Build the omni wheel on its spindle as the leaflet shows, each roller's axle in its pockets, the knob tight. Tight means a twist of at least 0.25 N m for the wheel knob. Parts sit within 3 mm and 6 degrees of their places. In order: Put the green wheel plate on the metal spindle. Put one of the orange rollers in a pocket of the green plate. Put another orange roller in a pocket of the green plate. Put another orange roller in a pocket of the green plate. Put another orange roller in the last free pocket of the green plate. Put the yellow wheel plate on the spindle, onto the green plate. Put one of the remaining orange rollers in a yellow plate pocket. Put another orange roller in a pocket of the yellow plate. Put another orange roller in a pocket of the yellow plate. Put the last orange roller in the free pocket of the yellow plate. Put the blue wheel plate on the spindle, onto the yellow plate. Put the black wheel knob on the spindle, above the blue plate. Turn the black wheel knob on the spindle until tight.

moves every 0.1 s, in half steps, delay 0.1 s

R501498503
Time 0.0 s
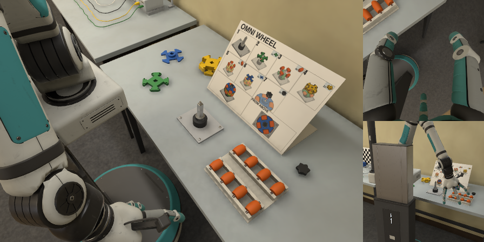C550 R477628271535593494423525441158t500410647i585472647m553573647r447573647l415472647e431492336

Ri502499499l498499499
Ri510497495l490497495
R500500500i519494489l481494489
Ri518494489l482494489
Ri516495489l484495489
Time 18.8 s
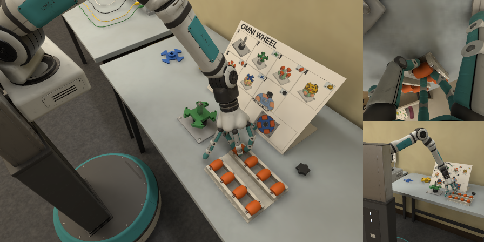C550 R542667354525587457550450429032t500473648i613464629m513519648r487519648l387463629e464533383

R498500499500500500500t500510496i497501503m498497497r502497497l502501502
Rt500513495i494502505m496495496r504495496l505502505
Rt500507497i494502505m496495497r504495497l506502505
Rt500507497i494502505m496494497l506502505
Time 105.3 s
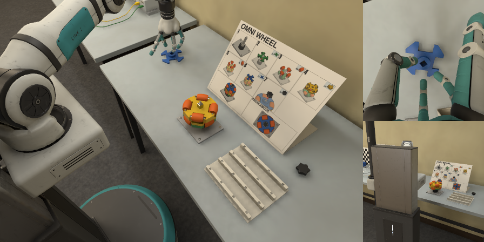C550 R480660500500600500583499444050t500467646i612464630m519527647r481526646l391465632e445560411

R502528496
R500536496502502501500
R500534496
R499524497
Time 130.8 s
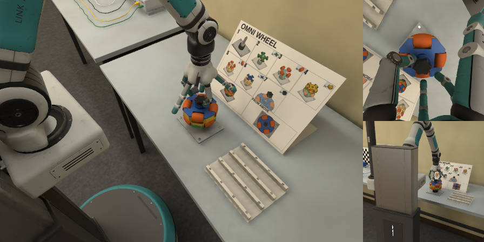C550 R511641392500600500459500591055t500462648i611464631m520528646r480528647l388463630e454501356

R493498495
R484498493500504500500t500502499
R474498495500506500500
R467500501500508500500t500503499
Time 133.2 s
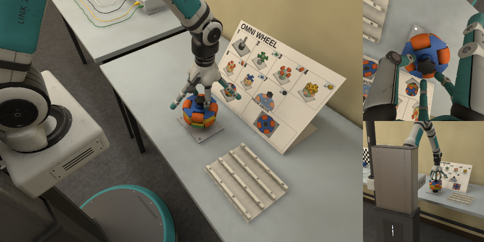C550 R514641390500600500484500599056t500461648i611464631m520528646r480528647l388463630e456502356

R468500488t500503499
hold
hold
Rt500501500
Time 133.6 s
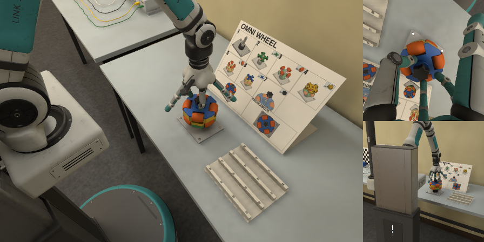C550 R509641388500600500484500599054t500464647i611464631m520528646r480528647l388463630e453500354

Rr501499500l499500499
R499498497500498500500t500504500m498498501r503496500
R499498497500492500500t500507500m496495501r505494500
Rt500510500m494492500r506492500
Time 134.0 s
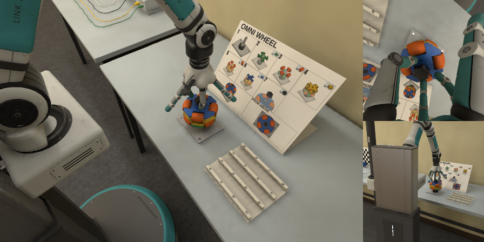C550 R510641388500600500483500599050t500467647i611464631m520527647r481526647l389464631e454500355

Rt500511500m494491500r506491500
Rt500511500m493490500r507490500
Rt500500499r502497499
R498500499500502500500t500511494i499500500m496495496r505492495l499500499
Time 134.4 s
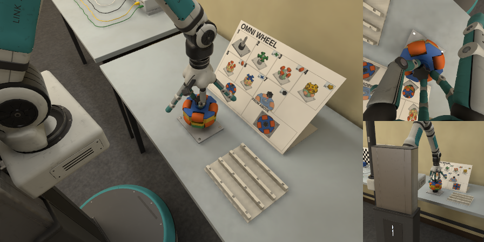C550 R510641388500600500481500598030t500476649i611464631m513517647r487519649l389464631e453500354

Rt500520488i497501503m493491491r509485489l502501502
Rt500525485i495502505m491487489r512481487l505502504
R501496498502502501500i494502505m492489491l507502505
R500496500502514501500t500524486i494502504m492489492r512481487l507502505
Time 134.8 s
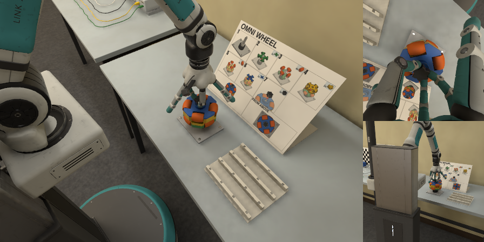C550 R509642388500600500482500598024t500478646i607466635m510514644r488518646l393466635e454501355

R500496500501532498500i495501504r512480487l506502504
R501496503501552498500i496501503r511480487l506502504
R500496504500570500500i495502504r510479487l507502504
R503496503500578500500t500521488i497501502m492491494r508480489l507502504
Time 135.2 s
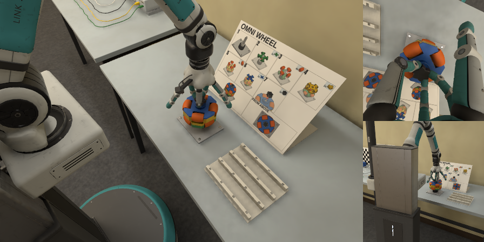C550 R510642389500600500511500599024t500478646i601467639m511513644r490519646l401468640e454501355

R503496503500582500500t500523486i499500500m491490493r509479487l507502504
R503496503500582500500l507502503
R504496502500582500500r509478487
R504496502503574499500
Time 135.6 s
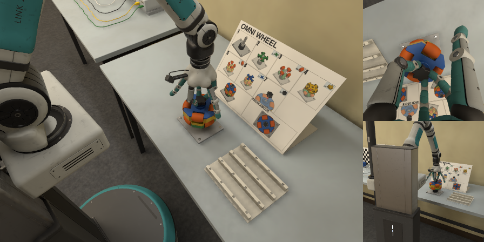C550 R510642389500600499565501576024t500478646i595469643m511513644r490519646l410470644e454501355

R504496502503562499500
R504496502501556498500
R504496502500556500500
R504496502500554500500m490492493r506477487
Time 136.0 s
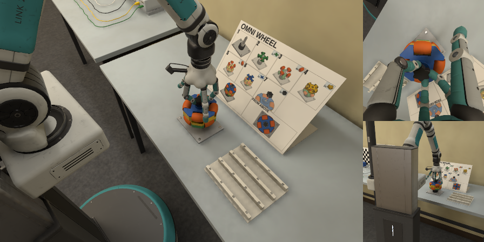C550 R511642389500600500592500540024t500478646i595469643m512512644r491519646l411471645e455501355

R504496502501550498500
R504496502501542498500m488493494r504476487
R504494502503536499500
R504496502503526499500t501524486m486495493r501474487
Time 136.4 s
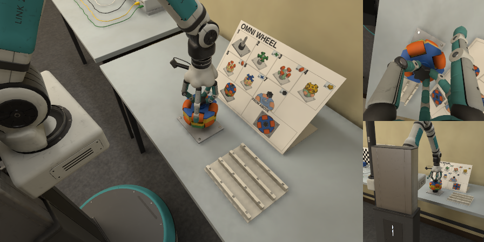C550 R511642389500600499600500509025t500478646i595469643m514512644r494520646l411471645e455501355

R503496503
hold
Rt501524485m485496493r500472486
R498498499500500500500t502524485r499472486
Rt502524485m485496494
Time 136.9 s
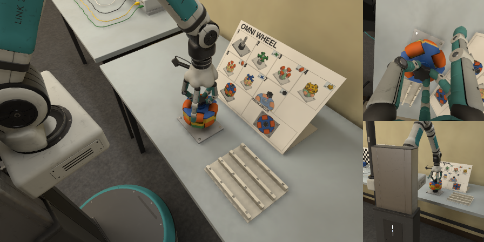C550 R511642389500600500600500503025t500478646i595469643m514512644r494520646l411471645e455501355

Rt502524486r499471486
Rt502524486m485496494r498471486
Rt502524486
R499498497500500500500t502524486m484497494
Rt502524485r497470485
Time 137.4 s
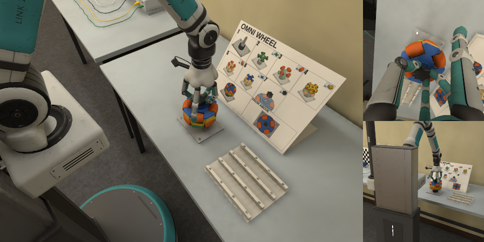C550 R511642389499600500600501505025t500479646i595469643m513512644r493520646l411471645e455501355

Rt503524485
Rt503524485m484497494r497469485
Rt502516491i503499498m492496496r503480490
Rt500504498i501500500m498499499r500495498
Rt500499500m500501500r499500500
Rr499500500
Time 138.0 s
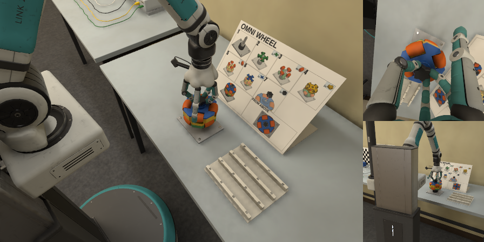C550 R511642389499600500600501506026t500478646i595469644m515513645r494521646l411471645e455501355

Rt500499500m499501500r498500500
Ri499500500m499502500
Rt500496500i503499498m501506501r494502500l496499498
Rt500492500i510497494m504511501r491505500l487496493
Rt500490500i512496492m505515501r488507500l486495492
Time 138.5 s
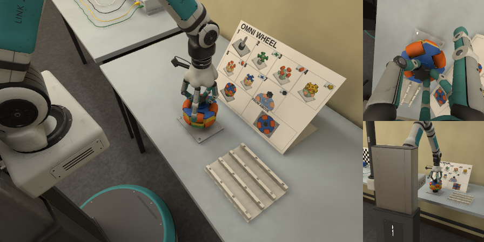C550 R511642389499600500600501505031t500475646i595469643m515515645r492523646l411471644e455501355

Rt500494500m504509501r489504500l484495489
Rt500498500i505498496m502504501r495501501l488496491
Ri506498495r499499501l491497493
Ri506498495
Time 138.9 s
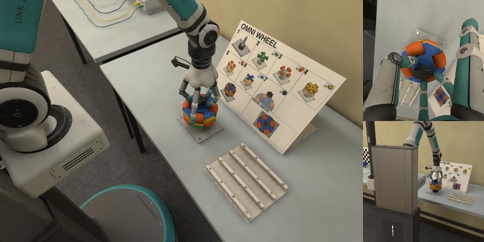C550 R511642389499600500600501504052t500466646i606465635m520527646r480528646l393465634e455501355

Rr501499500l497499498
Ri503499497
hold
Ri503499497
R500492500500502500500t500497500m501502500r498502500
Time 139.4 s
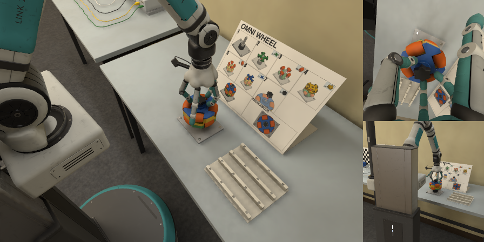C550 R511642389499600500600501504051t500467646i610464631m520527647r481527647l387463629e455501355

R502474501501508498500t500494500m503505500r496505500
R502450501502508495500t500491500m505508500r494507500
R491424496508504486500t500490500m507509500r493509500
R481408489515500476500t500491500m506508500r494508500
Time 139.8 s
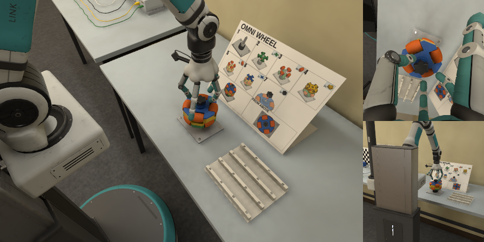C550 R511635389503600501600497500064t500459646i611464631m523532647r476532647l387463629e451499353

R467412481519500467500
R460426476518500464500
R463448480515500471500
R472466484510500482500
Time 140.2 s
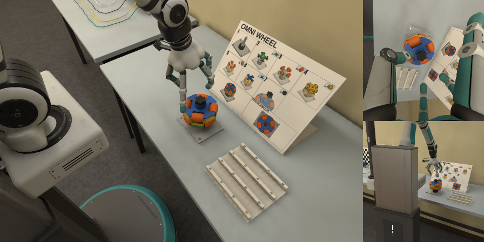C550 R505617386526596514597474498080t500452647i611464630m528539647r472539647l387463629e428489339

R487484490
R497494497
hold
hold
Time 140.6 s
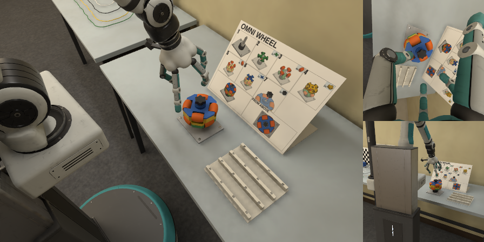C550 R502614385531594517595469498080t500452647i611464630m528539647r471539647l387463629e419487334

hold
hold
hold
hold
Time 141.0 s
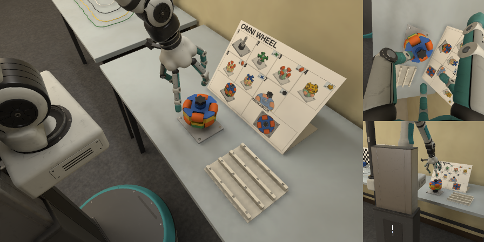C550 R502614385531594517595469498080t500452647i611464630m528539647r471539647l387463629e419487334

hold
hold
hold
hold
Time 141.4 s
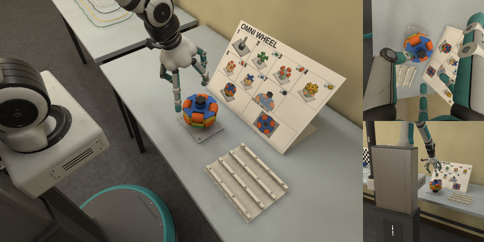C550 R502614385531594517595469498080t500452647i611464630m528539647r471539647l387463629e419487334

done
